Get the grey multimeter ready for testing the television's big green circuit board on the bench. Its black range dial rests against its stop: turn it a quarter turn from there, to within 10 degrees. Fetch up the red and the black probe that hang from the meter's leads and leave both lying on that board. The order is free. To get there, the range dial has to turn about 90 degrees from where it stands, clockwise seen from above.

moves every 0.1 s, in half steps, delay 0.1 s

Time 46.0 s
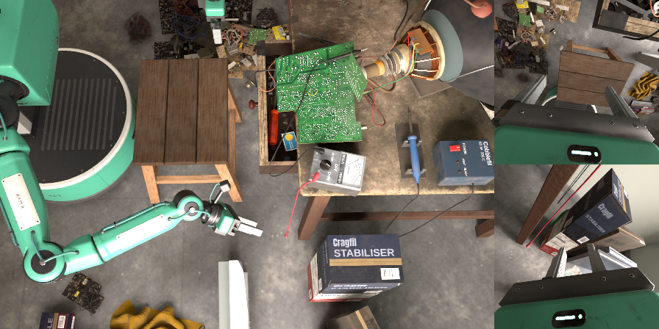C570 R502843326584551480527429435040e373804299 L473784460500600500502500400110e418744534

R515576518528524500500
R516576519528522500500
R515576521528522500500
R515574521529524499500e529544536
R515576521531524500500e530544539
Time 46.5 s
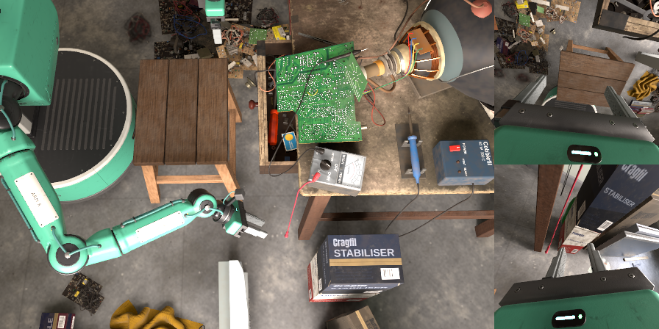C570 R507865331579557477510450414040e381817308 L473784460500600500502500400110e418744534

R516576519529524501500e529544541
R516578519528524500500
R515576521528522500500
R515574521528522500500
R516572519528522500500
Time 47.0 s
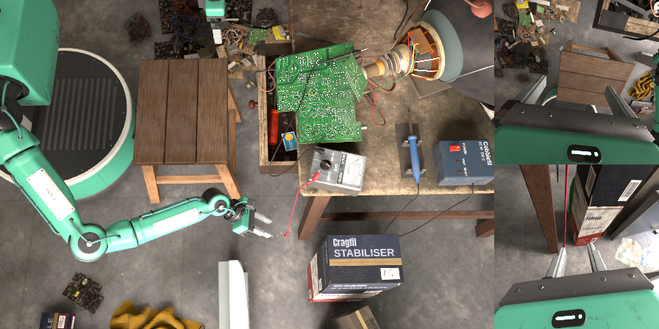C570 R511885335574563476492474404040e386827317 L473784460500600500502500400110e418744534

R516570519528522500500
R513560517523518500500
R510546515517514499500
R505530510512510500500
R503518507507508500500e513504517
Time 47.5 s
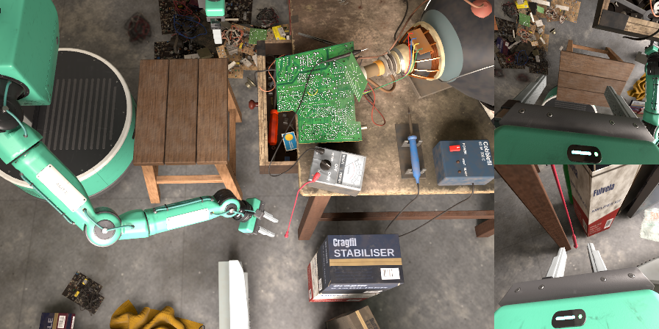C570 R515904340569569479473497404040e392838330 L473784460500600500502500400110e418744534

R501506503503504499500e508498510
Re504500505
R500496500
R500496500
hold
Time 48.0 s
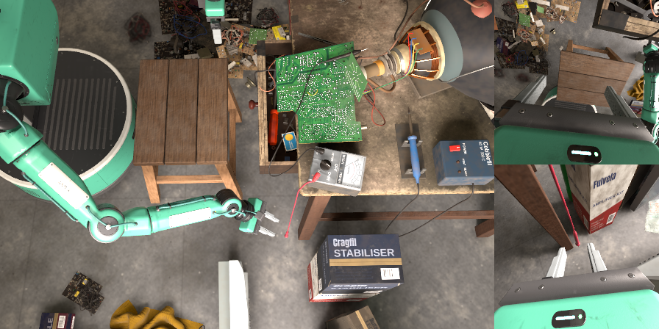C570 R516906341569569479471500404040e393838331 L473784460500600500502500400110e418744534

hold
R500496500
R502496501
hold
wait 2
R518514494503500499500
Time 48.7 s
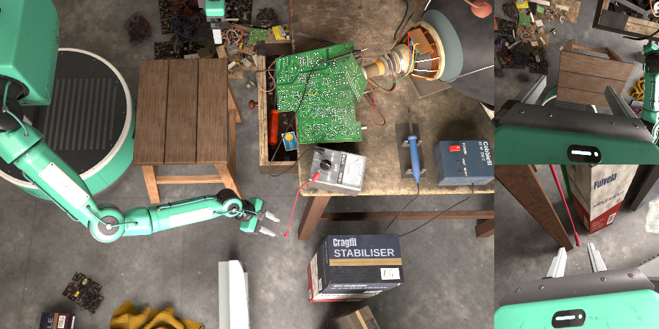C570 R516906341569569479471500404040e393838331 L473784460500600500502500400110e418744534

R535534488
R541540487
R537536489501500498500
R526522492
R512510496
